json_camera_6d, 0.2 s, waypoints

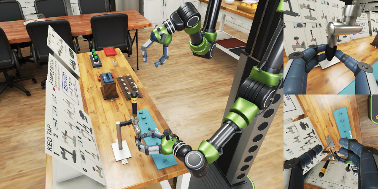R 43 -145 905, -34 83 44, 94 26 24, 35, tips 0 -27 145, 12 26 146, -12 25 146. L -5 184 842, -96 -7 28, 27 -58 77, 16, tips 0 17 145, 12 -17 146, -12 -15 146. Base. Camera 735, -1 -82 -57
{"right": {"position": [0.043, -0.145, 0.905], "rotation": [-0.086, -0.492, 0.866, 0.937, 0.256, 0.238], "gripper": 0.035, "thumb": [0.000, -0.027, 0.145], "index": [0.012, 0.026, 0.146], "middle": [-0.012, 0.025, 0.146]}, "left": {"position": [-0.005, 0.184, 0.842], "rotation": [-0.108, -0.813, -0.572, 0.271, -0.577, 0.770], "gripper": 0.016, "thumb": [0.000, 0.017, 0.145], "index": [0.012, -0.017, 0.146], "middle": [-0.012, -0.015, 0.146]}, "base": [0.000, 0.000, 0.000]}

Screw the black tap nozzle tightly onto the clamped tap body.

{"right": {"position": [0.043, -0.145, 0.905], "rotation": [-0.086, -0.492, 0.867, 0.937, 0.256, 0.238], "gripper": 0.036, "thumb": [0.000, -0.027, 0.145], "index": [0.012, 0.026, 0.146], "middle": [-0.012, 0.025, 0.146]}, "left": {"position": [-0.005, 0.181, 0.843], "rotation": [-0.098, -0.795, -0.599, -0.063, -0.596, 0.801], "gripper": 0.001, "thumb": [0.000, 0.001, 0.138], "index": [0.012, -0.003, 0.140], "middle": [-0.012, -0.004, 0.142]}, "base": [0.000, 0.000, 0.000]}
